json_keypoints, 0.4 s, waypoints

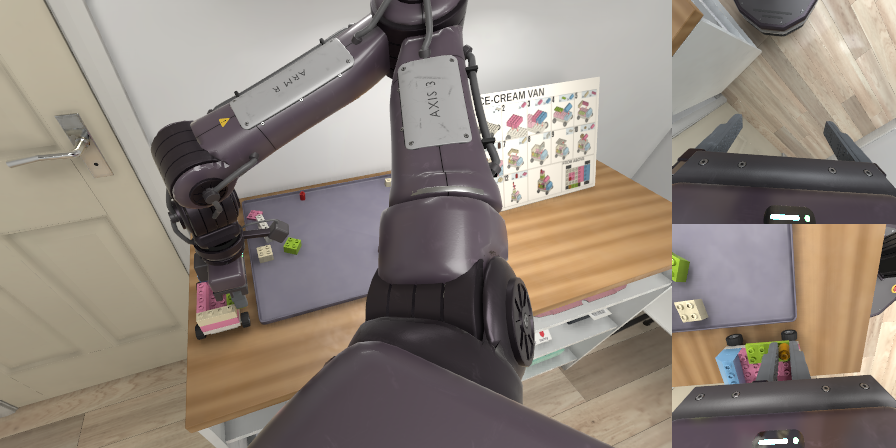R 384 -275 79, 0 0 -100, -70 72 0, 14. L 504 89 140, 0 0 -100, 0 100 0, 110. Base. Head -63 43. Camera 93 -75 545, 33 -65 -69, -89 -45 0
{"right": {"points": [383.7, -275.7, 198.6, 395.8, -287.7, 78.6, 371.8, -263.2, 78.6]}, "left": {"points": [504.1, 89.2, 259.6, 503.8, 154.5, 139.8, 503.8, 24.5, 139.5]}, "base": [0.0, 0.0, 0.000], "head": [-1.098, 0.752]}

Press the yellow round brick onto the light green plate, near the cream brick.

{"right": {"points": [382.6, -275.1, 196.7, 390.0, -282.0, 76.7, 375.8, -267.5, 76.7]}, "left": {"points": [504.0, 89.5, 259.8, 503.8, 154.6, 139.9, 503.9, 24.6, 139.7]}, "base": [-0.1, 0.0, 0.000]}
